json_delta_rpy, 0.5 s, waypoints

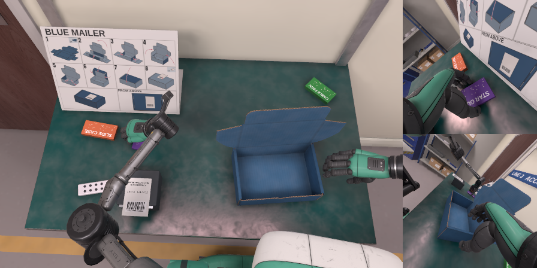R 400 -202 926, 5 33 -94, 16 93 34, 66, tips 14 6 125, 21 87 126, 4 87 126, -13 87 122, -28 89 109. L 567 394 795, 11 -1 -99, -16 -99 -1, 65, tips 15 -7 125, 21 -84 125, 5 -90 125, -13 -87 122, -26 -82 111. Base. Camera 111 173 1848, 40 2 -91, 4 -100 0

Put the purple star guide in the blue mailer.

{"right": {"position": {"x": 0.7, "y": 0.2, "z": -0.1}, "thumb": {"thumb_x": 0.0, "thumb_y": 0.1, "thumb_z": 0.0}, "index": {"index_x": 0.0, "index_y": 0.2, "index_z": 0.0}, "middle": {"middle_x": 0.0, "middle_y": 0.2, "middle_z": 0.0}, "ring": {"ring_x": 0.0, "ring_y": 0.2, "ring_z": 0.0}, "little": {"little_x": -0.2, "little_y": -0.4, "little_z": -0.3}}, "left": {"position": {"x": -0.3, "y": -1.6, "z": -4.4}, "rotation": {"roll": -0.8, "pitch": 0.2, "yaw": -0.1}, "grip": 0.49, "thumb": {"thumb_x": -0.1, "thumb_y": -8.2, "thumb_z": 0.0}, "index": {"index_x": 0.0, "index_y": 6.1, "index_z": 0.1}, "middle": {"middle_x": -0.5, "middle_y": 2.6, "middle_z": 1.1}, "ring": {"ring_x": 0.0, "ring_y": 6.9, "ring_z": 0.0}, "little": {"little_x": -1.1, "little_y": -7.6, "little_z": -1.9}}, "base": {"forward": 0.1, "left": 0.0, "turn_left": 0.0}}
